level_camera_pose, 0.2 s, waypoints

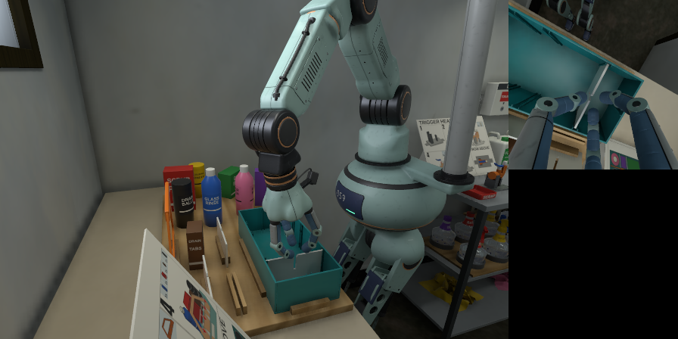R 84 343 496, 22 97 9, 25 3 -97, 22, tips 0 -19 146, 17 10 146, -16 9 146. Base. Camera 455, 0 33 94, 100 0 0
R521586374522597509525503403022t500500500i500500500m500500500 B500500500

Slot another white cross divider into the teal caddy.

R513579373518598508481511402023
